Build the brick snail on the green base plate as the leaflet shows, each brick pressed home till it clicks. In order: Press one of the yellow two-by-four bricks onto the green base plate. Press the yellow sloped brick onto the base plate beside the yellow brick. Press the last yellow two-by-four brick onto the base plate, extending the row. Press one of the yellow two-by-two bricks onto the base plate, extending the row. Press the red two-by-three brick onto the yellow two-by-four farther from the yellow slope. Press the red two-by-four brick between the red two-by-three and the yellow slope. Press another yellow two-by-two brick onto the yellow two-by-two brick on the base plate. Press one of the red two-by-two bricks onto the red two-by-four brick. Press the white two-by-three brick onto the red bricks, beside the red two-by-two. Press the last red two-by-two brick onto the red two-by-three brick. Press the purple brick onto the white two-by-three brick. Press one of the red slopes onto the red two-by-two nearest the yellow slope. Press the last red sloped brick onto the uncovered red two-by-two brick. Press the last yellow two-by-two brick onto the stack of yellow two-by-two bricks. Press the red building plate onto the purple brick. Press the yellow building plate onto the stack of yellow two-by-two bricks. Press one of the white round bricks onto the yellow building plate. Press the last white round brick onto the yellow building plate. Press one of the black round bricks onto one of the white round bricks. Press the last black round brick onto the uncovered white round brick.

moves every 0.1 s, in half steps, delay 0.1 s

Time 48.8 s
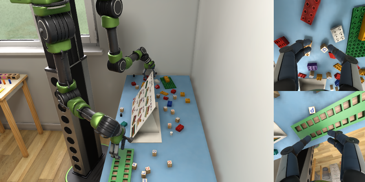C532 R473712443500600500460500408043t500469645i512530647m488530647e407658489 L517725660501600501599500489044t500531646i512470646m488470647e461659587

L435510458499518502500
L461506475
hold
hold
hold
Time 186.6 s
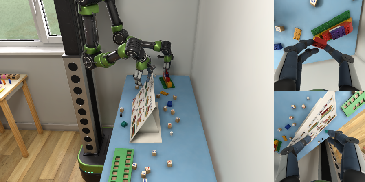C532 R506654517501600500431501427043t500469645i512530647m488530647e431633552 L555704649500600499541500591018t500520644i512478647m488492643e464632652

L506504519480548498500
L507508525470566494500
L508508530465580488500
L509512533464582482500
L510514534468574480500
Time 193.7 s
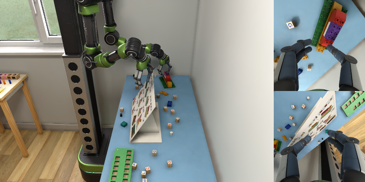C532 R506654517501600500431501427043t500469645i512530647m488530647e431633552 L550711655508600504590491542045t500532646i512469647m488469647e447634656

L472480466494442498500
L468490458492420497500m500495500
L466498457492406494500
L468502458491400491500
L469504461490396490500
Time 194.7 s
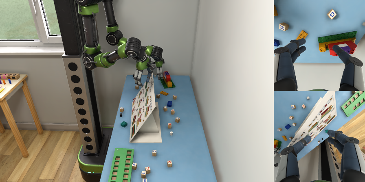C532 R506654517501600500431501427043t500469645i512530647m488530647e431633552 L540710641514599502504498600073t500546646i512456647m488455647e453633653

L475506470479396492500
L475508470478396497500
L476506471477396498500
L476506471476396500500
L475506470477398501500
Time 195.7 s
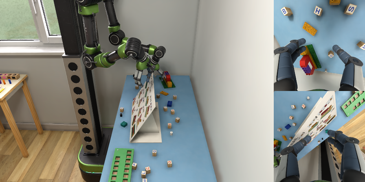C532 R506654517501600500431501427043t500469645i512530647m488530647e431633552 L530713628519598497402519509073t500546646i512456647m488455647e457633653

L476506468480396511500
L476506468484396513500
L474506467485396514500
L474506467489396516500
L472508466489396516500
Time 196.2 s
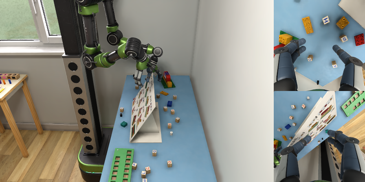C532 R506654517501600500431501427043t500469645i512530647m488530647e431633552 L526714622514599498416511447073t500546646i512456647m488455647e453634655

L472508466491396516500
L471508465494396515500
L469508461498394513500
L467510460498396510500
L466508457497400508500
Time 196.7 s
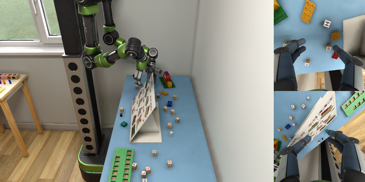C532 R506654517501600500431501427043t500469645i512530647m488530647e431633552 L520716615503600500479501402073t500546646i512456647m488455647e443634657

L467508460497410505500
L472506463498428503500
L478506472497448500500
L485504482498470499500
L491500491498484499500
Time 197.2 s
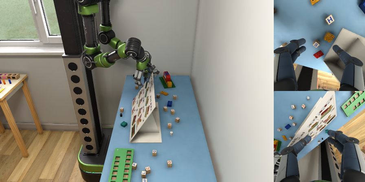C532 R506654517501600500431501427043t500469645i512530647m488530647e431633552 L515718607500600500531500405073t500546646i512456647m488455647e437633661

L497500498
hold
hold
hold
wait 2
L497518500
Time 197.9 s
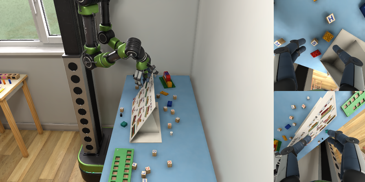C532 R506654517501600500431501427043t500469645i512530647m488530647e431633552 L514718607500600500535500406073t500546646i512456647m488455647e436633661

L500538500
L500556500
L500560500
L500552500
L499540502
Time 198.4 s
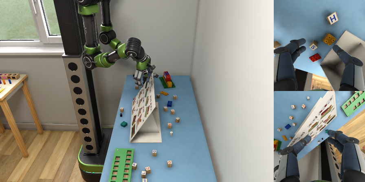C532 R506654517501600500431501427043t500469645i512530647m488530647e431633552 L514728607500600500535500406073t500546646i512456647m488455647e440634660

L499528502
L499520502
L498514506
L499508509
L500504514
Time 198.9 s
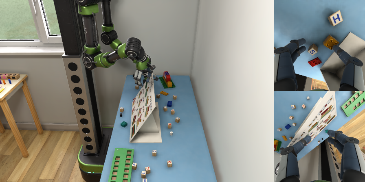C532 R506654517501600500431501427043t500469645i512530647m488530647e431633552 L515732607500600500535500406073t500546646i512456647m488455647e442634658

L501502520
L501502523
L502502526
L502502526
L502502526
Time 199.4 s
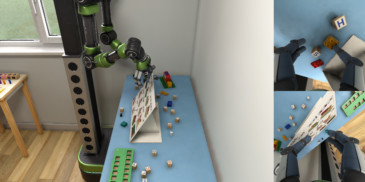C532 R506654517501600500431501427043t500469645i512530647m488530647e431633552 L515732611500600499535499406074t500546645i512456647m488455647e441634659

L500502524
L500500524
L502500526
L502500526
L503502524
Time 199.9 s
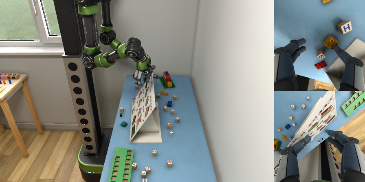C532 R506654517501600500431501427043t500469645i512530647m488530647e431633552 L516732615500600499535499406074t500547645i512456647m488455647e439634659

L503502524
L503502524
L502500526t500499500
L502500526
L502500526
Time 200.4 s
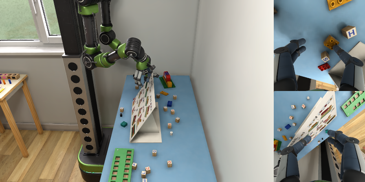C532 R506654517501600500431501427043t500469645i512530647m488530647e431633552 L517732620500600499535499406074t500546645i512456647m488455647e439634659

L503502524t500499500
L501502523
L501502520
L500500517
L499496512
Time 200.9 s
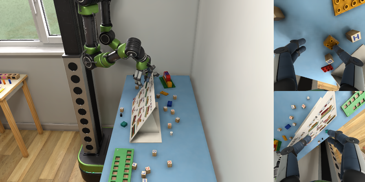C532 R506654517501600500431501427043t500469645i512530647m488530647e431633552 L517732624500600499535499406073t500546645i512456647m488455647e438633658

L498490506i500504500m500504500
L498480503i500512500m500512500
L499472502503504500500
L500472500501514498500i500511500m500511500
L500480500500528500500t500492499i500502499m500502499
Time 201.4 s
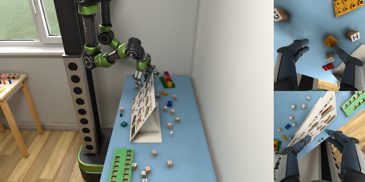C532 R506654517501600500431501427043t500469645i512530647m488530647e431633552 L517729625500600500533500406062t500546645i512467647m488466647e437633659

L498484499500550500500t500496500i500503500m500503500
L500486500500568497500t500489500i500502500m500503500
L498486499500586497500t500496500i500504499m500504499
L498488499500596497500t500488498i500510498m500510498
L500488500501602496500t500495500i500501500m500501500
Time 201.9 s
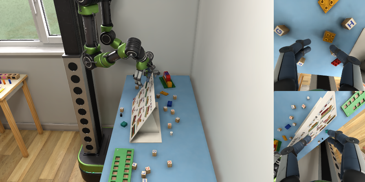C532 R506654517501600500431501427043t500469645i512530647m488530647e431633552 L518726625502600500488500401047t500535645i512472646m488472646e442634657

L498488499501602496500t500496501i500498501
L498486499501604496500m500496501
L498486499501604496500
L498488499503604495500i500499500
L498490499503604495500
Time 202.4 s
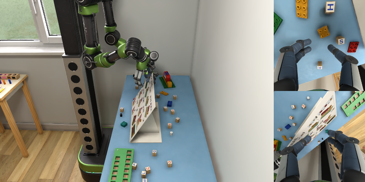C532 R506654517501600500431501427043t500469645i512530647m488530647e431633552 L518724625506600498426503433044t500531646i512470647m488471646e450634655

L498490499505604496500
L500490500505598496500
L498492499504572498500
hold
hold
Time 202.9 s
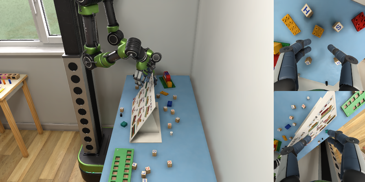C532 R506654517501600500431501427043t500469645i512530647m488530647e431633552 L518722624507600497402506483044t500531646i512470647m488470646e455633654

hold
hold
hold
L499496502502532497500
L499494502503564495500
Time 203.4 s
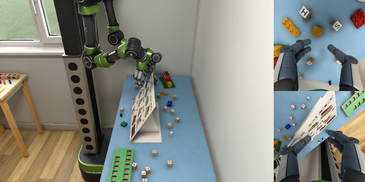C532 R506654517501600500431501427043t500469645i512530647m488530647e431633552 L518722624507600497401506488044t500531646i512470647m488470646e455633653

L498490499506590495500
L498490499508600496500
L498490499509602497500
L498490499509604497500
L498490499509604497500
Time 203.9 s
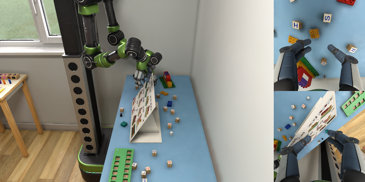C532 R506654517501600500431501427043t500469645i512530647m488530647e431633552 L518721624508600497412509547044t500531646i512470647m488470646e456633652

L498490499508604499500
L498490499508604499500
L498490499508604499500
L500490500508604499500
L500490500508604499500
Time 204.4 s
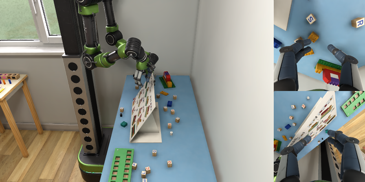C532 R506654517501600500431501427043t500469645i512530647m488530647e431633552 L518719624507600496465506593044t500531646i512470647m488470646e452634653

L498490499510604500500
L498490499508604499500
L498490499508604499500
L501490498508604499500
L501488498507604500500
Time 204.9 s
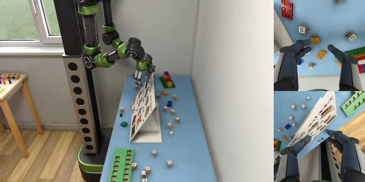C532 R506654517501600500431501427043t500469645i512530647m488530647e431633552 L519717623505600497541500591044t500531646i512470647m488470646e443634658

L501490498507606500500
L500490497507606500500
L501490496506604499500
L502490494504604501500
L505492493504604501500
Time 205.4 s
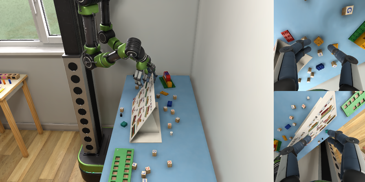C532 R506654517501600500431501427043t500469645i512530647m488530647e431633552 L519715622502600499591498541044t500531646i512470647m488470646e435633664

L506494492503602502500
L508502489503594502500
L514530483502566501500
L517560480501538498500
L514570483
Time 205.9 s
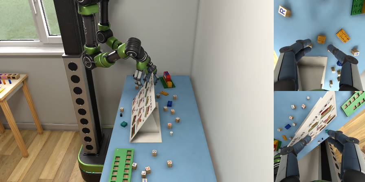C532 R506654517501600500431501427043t500469645i512530647m488530647e431633552 L521719619500600500599500487044t500531646i512470647m488470646e434633663

L508562489500506500500
L503540495
hold
hold
hold
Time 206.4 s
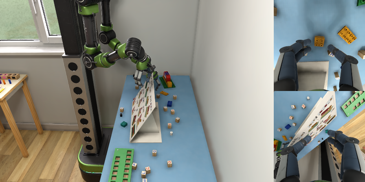C532 R506654517501600500431501427043t500469645i512530647m488530647e431633552 L522727618500600500599500484044t500531646i512470647m488470646e438633661

hold
hold
L498510499
L498522499500502500500
L498532499
L498536499
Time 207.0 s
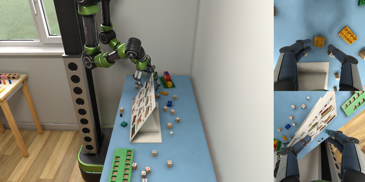C532 R506654517501600500431501427043t500469645i512530647m488530647e431633552 L522729618500600500599500484044t500531646i512470647m488470646e440634660

L498534499
L498528499t500495500i500505500m500504500
L497520500t500494500m500505500
L497514500i500505500
Lt500494500i500505500m500505500
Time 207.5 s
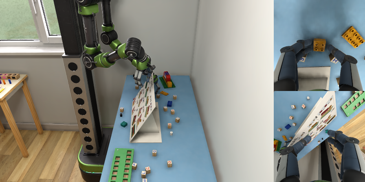C532 R506654517501600500431501427043t500469645i512530647m488530647e431633552 L522735617500600500599500483036t500527646i512474647m488474646e442634659

Lt500494500i500505500m500504500
Lt500494500i500505500m500504500
Lt500499500i500501500m500501500
Lt500487495i500510497m500509497
Lt500475488i500520492m500519493
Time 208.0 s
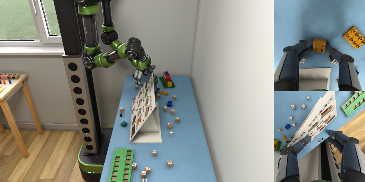C532 R506654517501600500431501427043t500469645i512530647m488530647e431633552 L522736617500600500599500483029t500523646i512477647m488477647e442634658

Lt500466481i500528488m500527489
Lt500468483
L499496502m500527489
L499480502t500470484i500528488
L500462503
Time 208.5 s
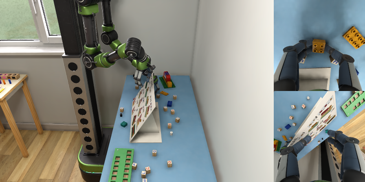C532 R506654517501600500431501427043t500469645i512530647m488530647e431633552 L522735618500600500599500483025t500519644i512477647m488477646e442634659

L512436511500496500500
L528420522500492500500
L555418543499486502500
L578428559499480502500
L597444575500474503500
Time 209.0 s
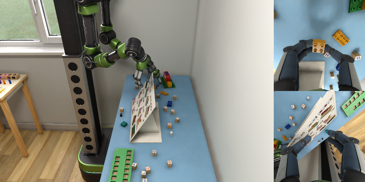C532 R506654517501600500431501427043t500469645i512530647m488530647e431633552 L529722623499600500599501490025t500519644i512478647m488477646e440634659

L608458580500470503500
L611468585502468504500
L613476586502468504500
L606486582500472503500
L592498574500480503500
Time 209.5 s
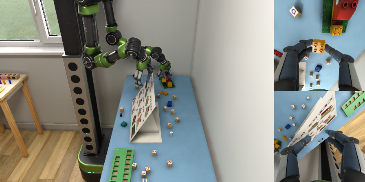C532 R506654517501600500431501427043t500469645i512530647m488530647e431633552 L551715639497600499599503510025t500519644i512478647m488477646e455633654

L565514553502488501500
L539524532
L517522514
hold
L499504502t500471485
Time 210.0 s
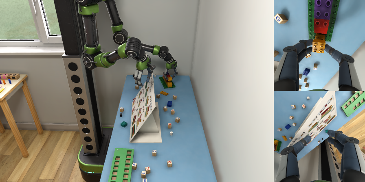C532 R506654517501600500431501427043t500469645i512530647m488530647e431633552 L560719646496600500599504516025t500519644i512478647m488477646e465632654

hold
hold
L499510502499498502500
L499520502
L499524502
L500520500
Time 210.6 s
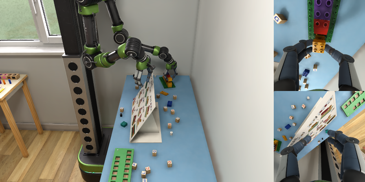C532 R506654517501600500431501427043t500469645i512530647m488530647e431633552 L560721646495600499599505516025t500519644i512478647m488477646e466632654

L499516502
L499510502
L499506502500500500500
L497504500
hold
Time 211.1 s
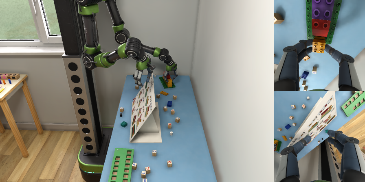C532 R506654517501600500431501427043t500469645i512530647m488530647e431633552 L560724646495600499599505516025t500519644i512478647m488477646e467631654

hold
hold
L498506499500500503500
L497514500499500504500t500471486i500529487m500528488
L499522502499500509500
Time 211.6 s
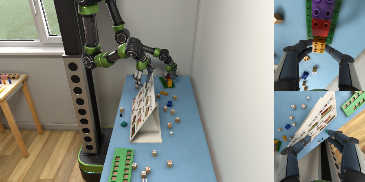C532 R506654517501600500431501427043t500469645i512530647m488530647e431633552 L560724646494600499598506516025t500519644i512478646m488477646e469631653

L499528502499500509500
L499526502499500509500
L494526501t500470484i500527489m500526490
L494526501499500502500
L492522501501500496500t500477490i500522493m500521493
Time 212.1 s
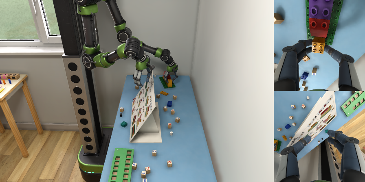C532 R505654516501600500431501427043t500469645i512530647m488530647e431633552 L561726646491600499598509516024t500517643i512476646m488476646e473630653

L490510500500500493500t500493498i500509498m500508498
L490496500500500493500t500502501i500501500m500501500
L491492499501500496500t500503501i500499500m500499500
Lt500503500i500497500m500497500
L496494499t500503500i500496500m500496500
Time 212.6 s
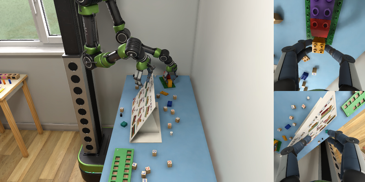C532 R506654517501600500431501427043t500469645i512530647m488530647e431633552 L560725646494600499598506516029t500521644i512474647m488474646e469631653

hold
Li500499500m500499500
Lt500504501
Lt500505501
Lt500505501
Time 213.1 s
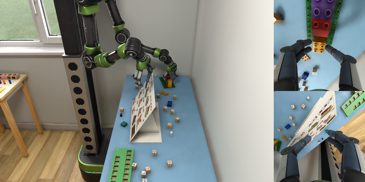C532 R506654517501600500431501427043t500469645i512530647m488530647e431633552 L560725646494600499599506516037t500526644i512472647m488472646e468631653

L500498503
Lt500502501
hold
L500500500
hold
hold
